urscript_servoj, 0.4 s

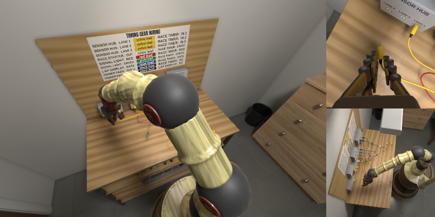R joints -24 8 28 89 4 38 -12, 616 271 126, 25 16 -95, 53 -85 0, 12. Torso joints 68. Base. Head -22 48. Camera 50 164 778, 62 -25 -74, -37 -93 0
servoj([-0.4132, 0.1353, 0.4971, 1.5492, 0.0742, 0.6552, -0.2008])
rq_move(232)
set_torso([0.068])
set_base([0.000, 0.000, 0.0000])
set_head([-0.3784, 0.8349])

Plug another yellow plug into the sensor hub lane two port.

servoj([-0.4753, 0.2307, 0.5136, 1.4595, -0.2718, 0.6075, 0.6239])
rq_move(254)
set_base([0.000, 0.000, 0.0002])
set_head([-0.3756, 0.8352])
